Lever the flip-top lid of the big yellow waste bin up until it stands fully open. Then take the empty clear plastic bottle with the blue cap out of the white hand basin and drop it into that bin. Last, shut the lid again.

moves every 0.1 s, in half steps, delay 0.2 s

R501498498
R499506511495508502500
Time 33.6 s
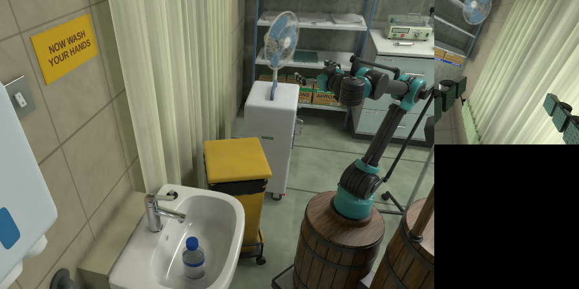C535 R591626548471507595408527470116

R493518530486518504500
R487532550479530509500
R485546565472538514500
R485554569468542517500
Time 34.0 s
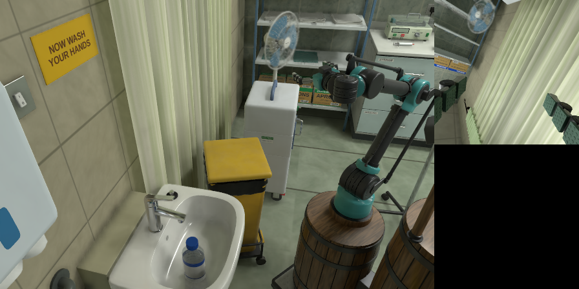C535 R589630554483515597404521480116

R485558569469544520500
R483562568470544522500
R484566567471544525500
R486566563471544528500
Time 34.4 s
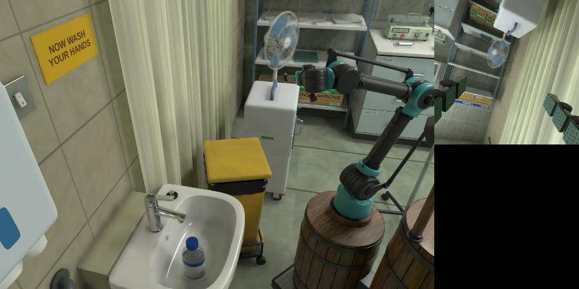C535 R586643570511537592401506510116

R485566560473542529500
R484568559475544530500
R484570559477544531500
R485570558478544532500
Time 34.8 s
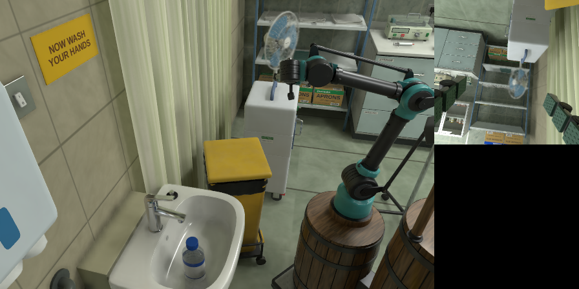C535 R582658584530558576410491542116

R486570556480544532500
R487570554482544533500
R485570553485544533500
R486568551485544533500
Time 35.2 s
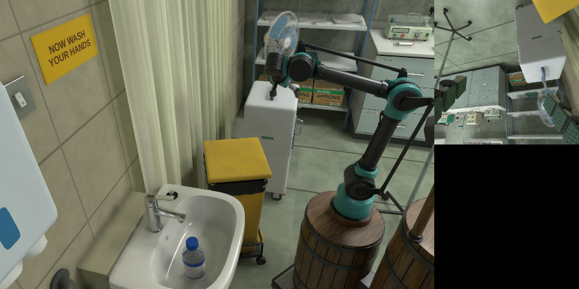C535 R579674597536576554434480572116

R486568551485546533500
R486570551486546531500
R486570551487546532500
R487570550487546532500
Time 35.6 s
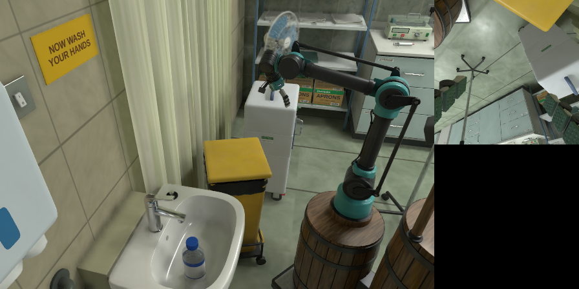C535 R576690608532589532468478592116

R484570550487546532500
R485570549488546530500
R485570549488546530500
R485572549487546529500
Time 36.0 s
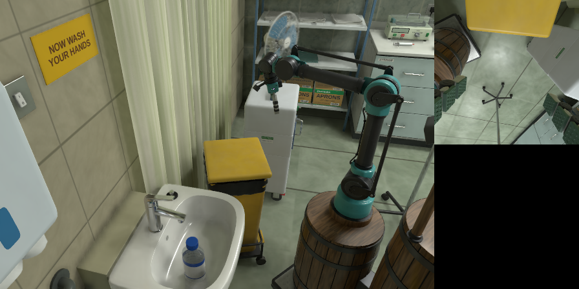C535 R572706620518597514508485598116

R485572549487546529500
R485572549487548529500
R486572547487548529500
R484572546487546529500
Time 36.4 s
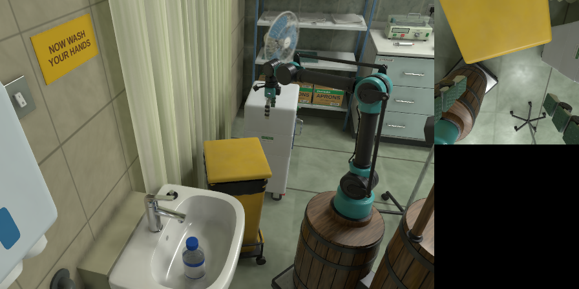C535 R569723631499600500544501590116

R483572548484546530500
R485574549484546530500
R485574549482546529500
R486574547482546529500
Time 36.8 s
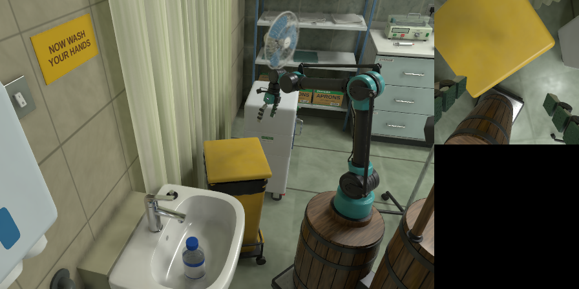C535 R565740642475597492570524567116

R485576549480546528500
R485576549480544528500
R486576547478542529500
R489568542479536525500
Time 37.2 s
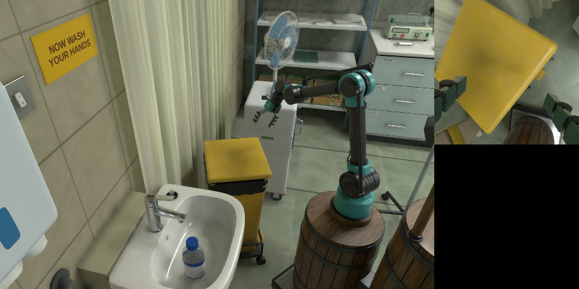C535 R561757653452587491581548534116

R490556535484530521500
R493534521490520515500
R499512506
R501500498
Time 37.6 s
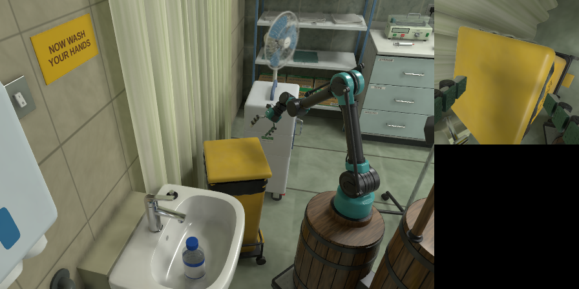C535 R559770660436576493576565509116

hold
hold
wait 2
R499494497
hold
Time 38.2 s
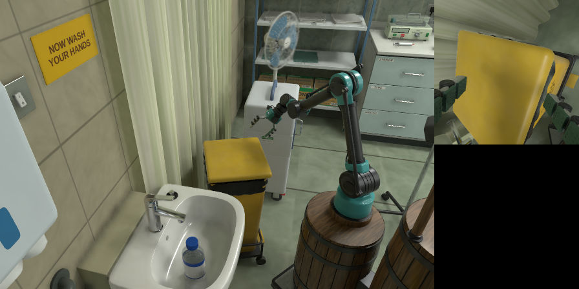C535 R559770660436576493576565509116

hold
R501500498
R502518496
R502540496
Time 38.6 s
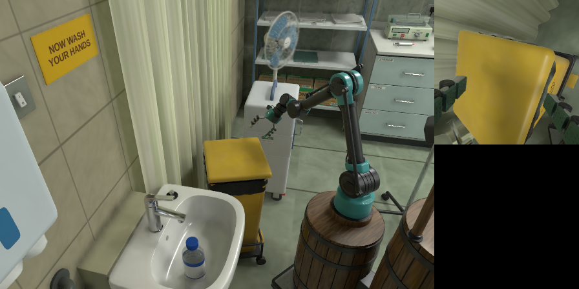C535 R559770660436576493576564509116

R498562499
R495574497
R488574496
R482568495
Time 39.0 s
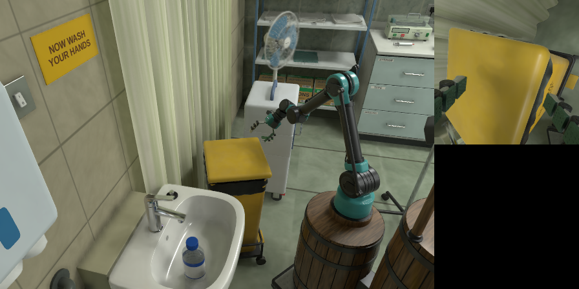C535 R558783660436576493576565509116

R475550496
R473528495
R480506496
R484492496
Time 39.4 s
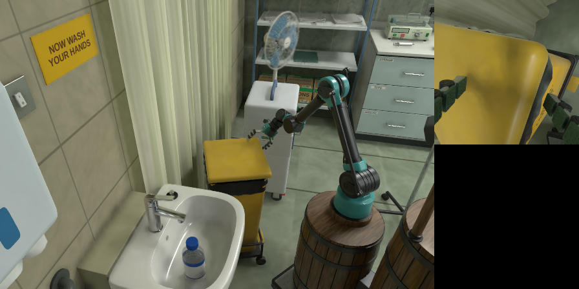C535 R553795659436576493576565509116

R490480497
R496474498
R501468498
R501458498
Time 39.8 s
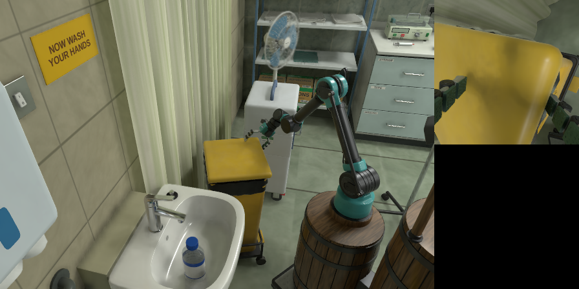C535 R551792659436577493576564509116

R496436498
R492416498500500500500
R486400497
R478394495
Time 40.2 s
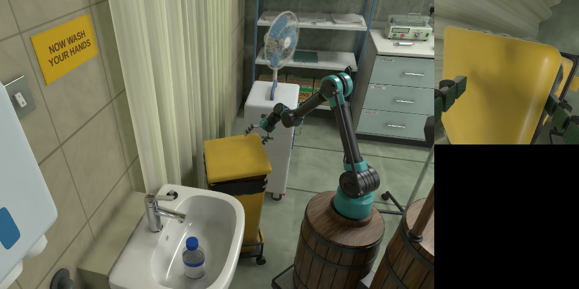C535 R551780659436577493576564509116

R469394494
R460396494
R452400492
R446404491
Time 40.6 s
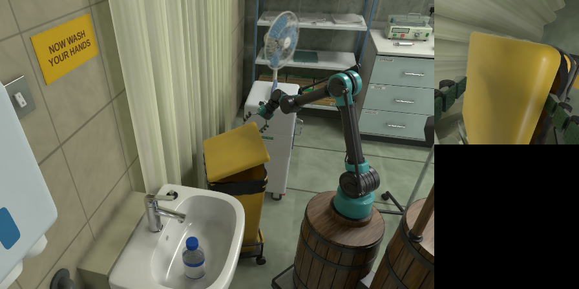C535 R545757658437577493577563509116

R439408492
R434410492
R428416490
R424420489
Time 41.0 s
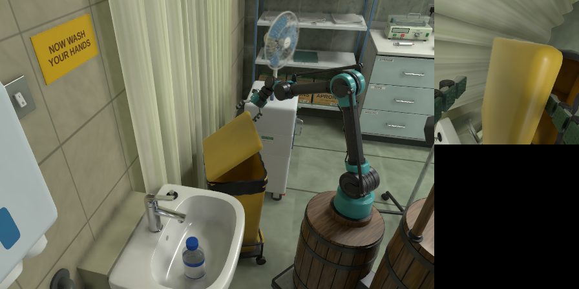C535 R532738657437577493577563509116

R422424489
R417428489
R413434489
R410440490
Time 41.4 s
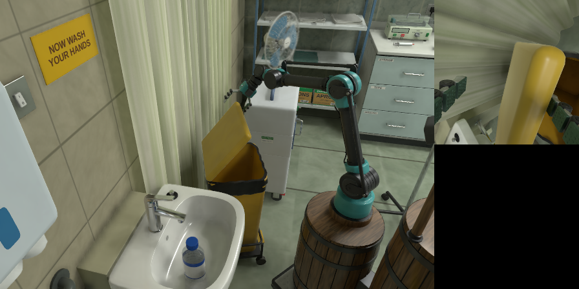C535 R515721655437577493577563509116

R406446488
R405452487
R405462487
R410470490
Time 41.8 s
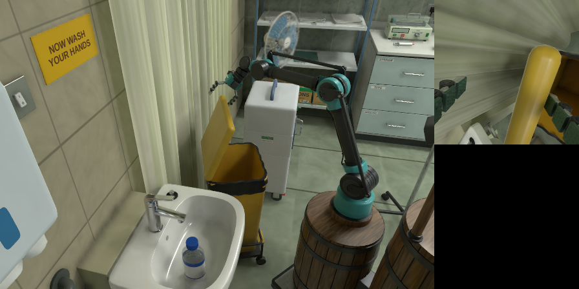C535 R495710653437577493577563509116

R422478489
R437484491
R454490493
R469492494
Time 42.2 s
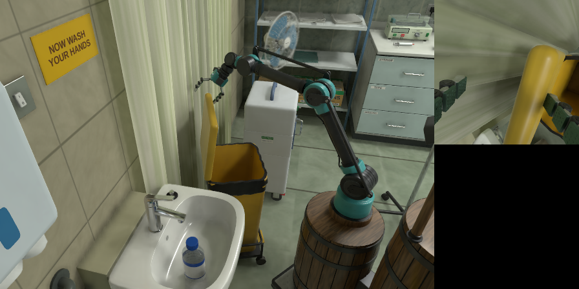C535 R478705651437577493577564508116

R486494497
R496496500
R500498500
hold
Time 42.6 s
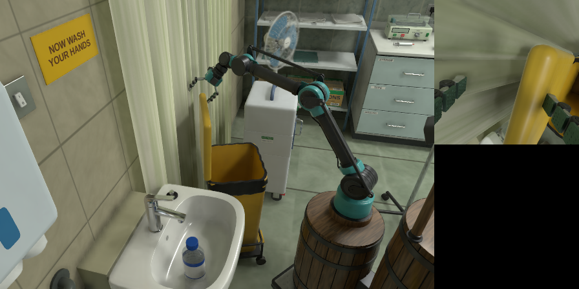C535 R473705650436577493576564509116

R504496497
R525490488
R547482473500498500500
R558478447506494501500
